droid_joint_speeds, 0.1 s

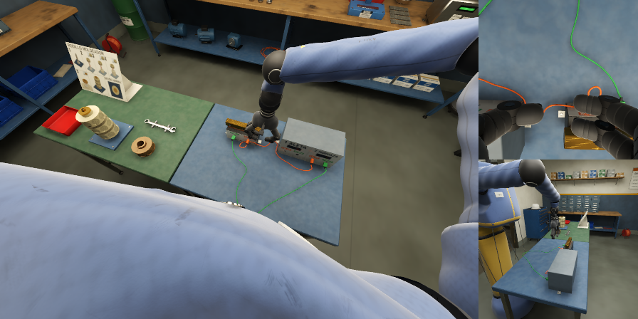R joints 94 7 -108 112 -72 -3 98, 563 133 205, -1 1 -100, -10 99 1, 32, tips 0 -28 159, 15 27 160, -15 26 160. Torso joints 869. Base. Camera 114 26 864, 40 21 -89, 45 -89 0

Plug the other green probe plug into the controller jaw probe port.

[0.04, -0.44, -0.13, -0.39, 0.20, 0.11, 0.00, 0.79, 0.000, 0.000, 0.000, 0.000, 0.000, 0.000, 0.000, 0.000, 0.000, 0.024, 0.000, 0.000, 0.00]
